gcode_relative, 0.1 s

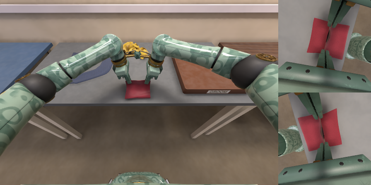R 586 -42 62, -1 24 -97, 100 0 -1, 2. L 588 55 64, 0 -25 -97, -100 0 0, 2. Base. Head 0 52. Camera 175 0 486, 62 0 -79, 0 -100 0

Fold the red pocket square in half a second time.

T1 G91 G1 X11.5 Y-0.1 Z-12.0 A0.1 B0.2 C-0.1 S0.0
T2 G91 G1 X11.7 Y0.5 Z-11.7 A0.2 B0.0 C0.2 S0.2
